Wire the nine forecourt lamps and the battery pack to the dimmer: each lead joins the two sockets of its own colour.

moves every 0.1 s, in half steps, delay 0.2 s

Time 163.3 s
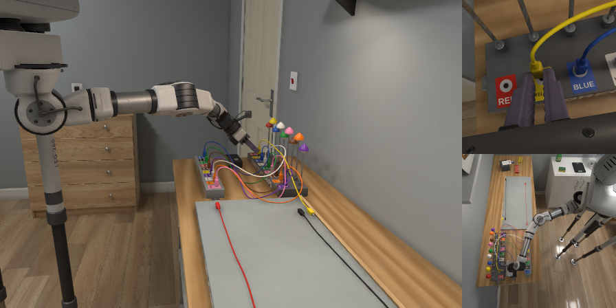C516 R528595600570569516520502402011e466533505

R500518500499500502500
R500522500499498504500
R498526499
R497530500498500506500
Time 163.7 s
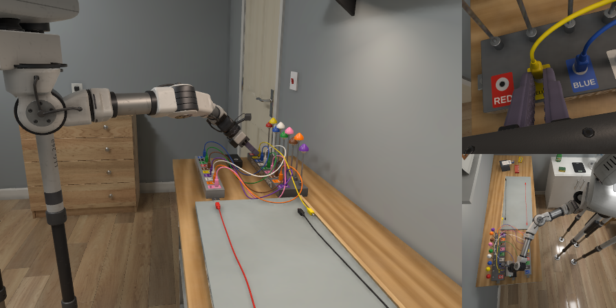C516 R528597600571569516520501402011e465534506

R497532500
R498536499497500508500
hold
R500532500
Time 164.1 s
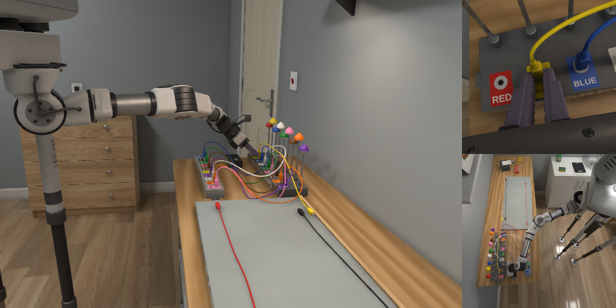C516 R528598600571569516520502402011e465535506

R500518500499500504500
R500504500500500503500
R501502498
hold
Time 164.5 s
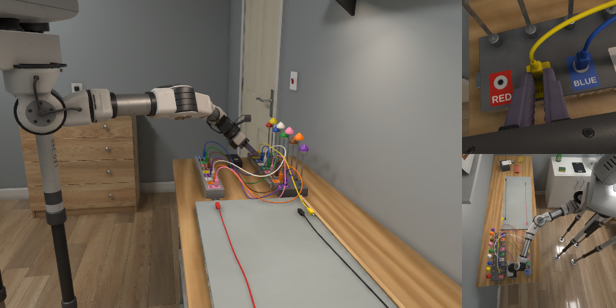C516 R528598600571569516520502402011e465534506

hold
R500502500500500500513
hold
hold
